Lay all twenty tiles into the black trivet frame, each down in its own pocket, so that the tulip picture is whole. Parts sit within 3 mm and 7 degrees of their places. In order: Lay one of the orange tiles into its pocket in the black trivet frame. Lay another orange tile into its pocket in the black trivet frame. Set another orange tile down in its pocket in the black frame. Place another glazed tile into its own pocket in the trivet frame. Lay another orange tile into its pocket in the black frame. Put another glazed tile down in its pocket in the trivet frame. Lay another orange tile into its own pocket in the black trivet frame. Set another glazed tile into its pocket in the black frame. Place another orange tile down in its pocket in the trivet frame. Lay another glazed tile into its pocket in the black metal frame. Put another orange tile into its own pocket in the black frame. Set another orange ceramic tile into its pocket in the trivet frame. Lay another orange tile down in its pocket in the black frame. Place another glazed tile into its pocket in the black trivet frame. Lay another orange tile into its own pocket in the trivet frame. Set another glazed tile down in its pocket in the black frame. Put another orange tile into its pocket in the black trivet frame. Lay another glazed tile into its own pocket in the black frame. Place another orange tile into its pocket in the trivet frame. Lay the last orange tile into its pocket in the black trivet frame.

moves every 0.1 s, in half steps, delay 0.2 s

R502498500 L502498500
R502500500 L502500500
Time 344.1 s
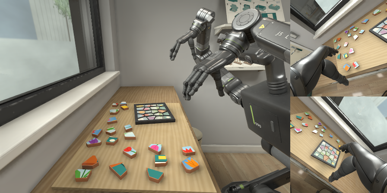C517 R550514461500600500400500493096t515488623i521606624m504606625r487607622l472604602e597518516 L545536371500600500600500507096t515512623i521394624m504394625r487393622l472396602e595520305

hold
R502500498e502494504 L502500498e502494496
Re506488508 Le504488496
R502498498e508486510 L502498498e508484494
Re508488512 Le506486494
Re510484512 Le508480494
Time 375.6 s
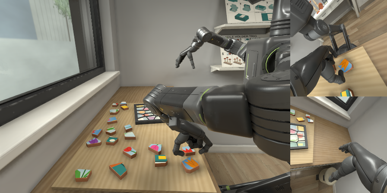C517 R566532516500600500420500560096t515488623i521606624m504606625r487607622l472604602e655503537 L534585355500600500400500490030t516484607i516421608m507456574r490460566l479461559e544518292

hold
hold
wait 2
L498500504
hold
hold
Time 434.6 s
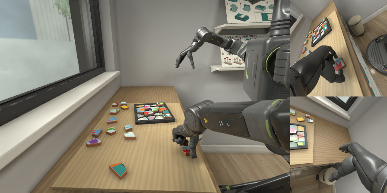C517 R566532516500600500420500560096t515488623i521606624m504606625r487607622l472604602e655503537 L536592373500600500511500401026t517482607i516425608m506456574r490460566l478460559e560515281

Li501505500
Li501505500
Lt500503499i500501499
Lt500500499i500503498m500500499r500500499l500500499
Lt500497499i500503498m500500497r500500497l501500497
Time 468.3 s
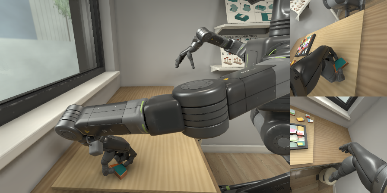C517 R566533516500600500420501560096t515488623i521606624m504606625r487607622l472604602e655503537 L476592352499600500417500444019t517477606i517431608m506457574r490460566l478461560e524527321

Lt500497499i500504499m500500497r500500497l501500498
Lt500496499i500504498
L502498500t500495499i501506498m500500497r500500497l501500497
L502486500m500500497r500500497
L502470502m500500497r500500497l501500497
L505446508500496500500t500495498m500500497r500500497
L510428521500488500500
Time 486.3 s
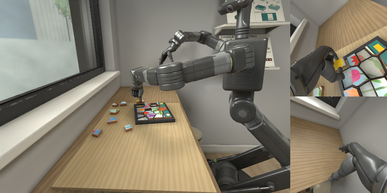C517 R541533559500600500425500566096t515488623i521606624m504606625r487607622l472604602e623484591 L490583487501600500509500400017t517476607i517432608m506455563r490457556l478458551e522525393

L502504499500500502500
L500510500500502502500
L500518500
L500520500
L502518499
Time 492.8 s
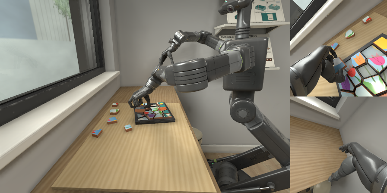C517 R541533559500600500425500566096t515488623i521606624m504606625r487607622l472604602e623484591 L492581443499600501599501513027t516481607i516423608m506455563r490458556l478458551e534520369

L509508488
hold
hold
hold
hold
L501502502
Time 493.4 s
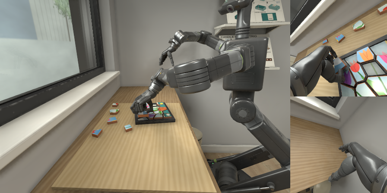C517 R541533559500600501425500566096t515488623i521606624m504606625r487607622l472604602e623484591 L494584440500600500597500523027t516481607i516423608m506455563r490458556l478458551e534521369

L503508503
L503516503
L504516501
L502514500
L502508500500502500500
L502504500
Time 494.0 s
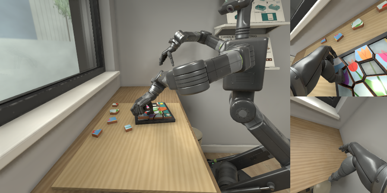C517 R541533559500600501425500566096t515488623i521606624m504606625r487607622l472604602e623484591 L494587440500600500597500523027t516481607i516423608m506455563r490458556l478458551e534522370

L502500499500500500500
hold
hold
L502496500t499497499i501505499
Lt499499500i500502500
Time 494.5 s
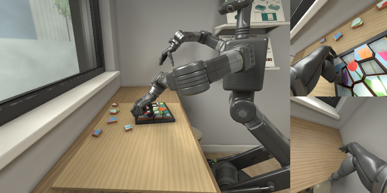C517 R541533559500600501425500566096t515488623i521606624m504606625r487607622l472604602e623484591 L494588440500600500597500523027t517481607i516423608m506455563r490458556l478458551e534522370

L502494500t500501500i500499500
L502492500t500501500i500498500
L502486500t500502501i500497502
L499478498t500503502m500501505r500502503l500501501
L483466487500502500500i499499501m500501506r500502506l501502505
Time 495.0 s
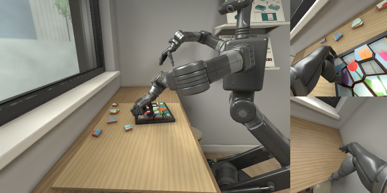C517 R541533559500600501425500566096t515488623i521606624m504606625r487607622l472604602e623484591 L494587440500600500597500523029t516483607i516421608m506455563r490458556l478458551e534522369

L463460476500506500500m500500506r500500505l500501504
L436470461500510500500m500500506r500500503l501501506
L416484448500514500500t499501500m500500505r500500502
L404492440500514500500m500500504r500500502l501501504
L404496440502514500500r500500502l500500502
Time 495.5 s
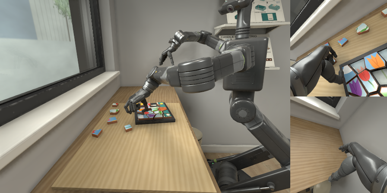C517 R541533559500600500425500566096t515488623i521606624m504606625r487607622l472604602e623484591 L482580433500600500599500517032t516485609i515420609m506456572r490459562l479461557e537519365

L406498441502514500500r500500502e503492497
L406498441500514502500r500500502e495492505
L405504443500514502500
L409514444500514502500r500501501
L424522451500512502500
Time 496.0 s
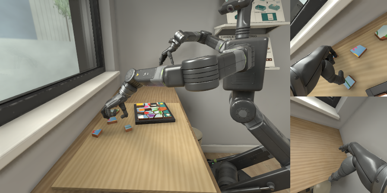C517 R541533559500600501425500566096t515488623i521606624m504606625r487607622l472604602e623484591 L457581418501600500600499504033t515486609i515420609m506456574r490459565l478461559e537517364

L438524461500510502500
L457522474500508502500
L472516482
L487508493
hold
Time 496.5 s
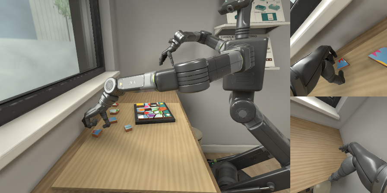C517 R541533559500600501425500566096t515488623i521606624m504606625r487607622l472604602e623484591 L442587408501600500600499496033t515486609i515420609m506456574r490460566l479461559e533520369

hold
L502498500500500500500
hold
L502496500
hold
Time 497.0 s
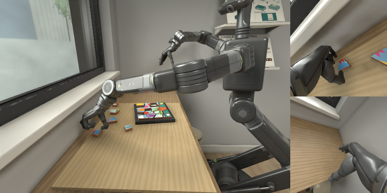C517 R541533559500600501425500566096t515488623i521606624m504606625r487607622l472604602e623484591 L441587408500600500600500496033t515486609i515420609m506456574r490460566l479461559e533521370

hold
L504496501
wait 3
L501506502500502500500t501495498i501505498
L501518502
L501522502
L501516502501502502500t500497499i500503500
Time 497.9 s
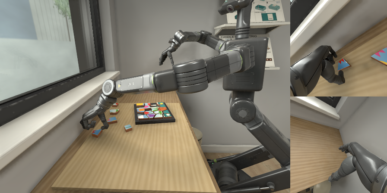C517 R541533559500600501425500566096t515488623i521606624m504606625r487607622l472604602e623484591 L441588408501600500600499495029t516484608i516423608m506456574r490460566l479461559e533521370

L501508502i500502499
Lt500499500i500501500
Li500502500
Lt501498499i501504499m500500498r500499498l500500498
Lt501497500i500503500m500500501r500499500l501500500
